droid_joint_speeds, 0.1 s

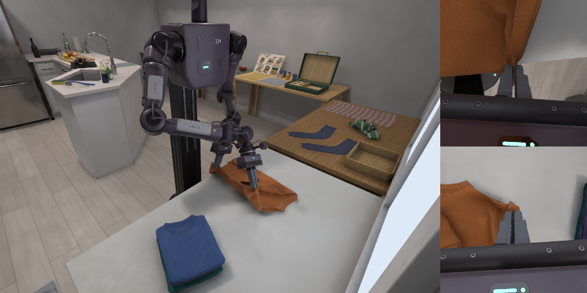R joints 28 31 -67 94 8 -77 53, 537 -139 120, 57 -28 -77, -4 -95 31, 3. L joints -14 2 -37 98 -31 -71 66, 272 -92 52, 0 -35 -94, 0 -94 35, 4. Torso joints 865. Base. Camera 902 -715 691, -60 61 -51, 70 71 2

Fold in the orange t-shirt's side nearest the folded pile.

[0.31, -0.31, -0.35, -0.20, 0.01, -0.28, -0.05, 0.96, -0.31, -0.16, 0.59, 0.14, -0.54, 0.20, -0.14, 0.95, 0.000, 0.000, 0.000, 0.00]
